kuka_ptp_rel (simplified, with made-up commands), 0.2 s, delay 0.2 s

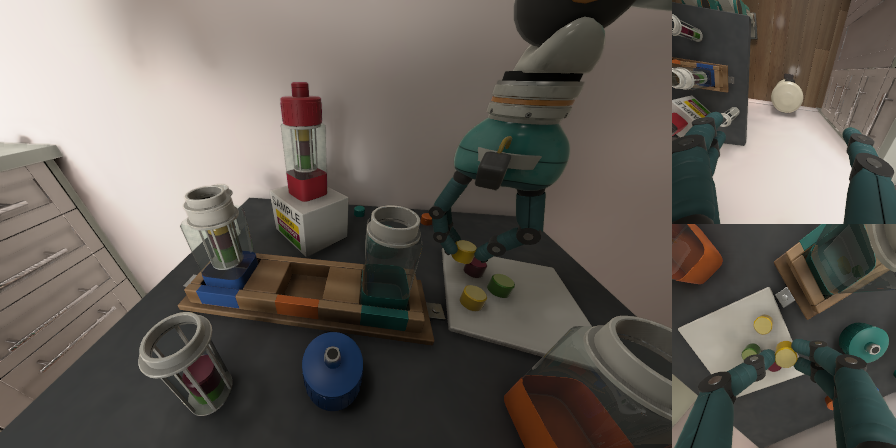R joints 82 55 -78 107 84 -79 14, 432 -149 76, 0 1 -100, 57 82 1, 18, tips 0 -18 145, 12 16 147, -12 18 146. L joints 88 90 -59 92 104 -104 -64, 439 421 317, 1 0 -100, -1 100 0, 126, tips 0 75 145, 12 -74 147, -12 -74 147. Torso joints 480. Base. Head 4 33. Camera 197 5 254, 84 5 -55, 6 -100 0

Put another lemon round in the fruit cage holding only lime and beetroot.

R: PTP_REL {A1 5.24, A2 -0.72, A3 0.98, A4 1.69, A5 4.10, A6 -2.98, A7 3.62}
R: GRIP(2.3)
L: PTP_REL {A1 0.11, A2 0.13, A3 0.10, A4 0.02, A5 0.04, A6 -0.06, A7 -0.03}
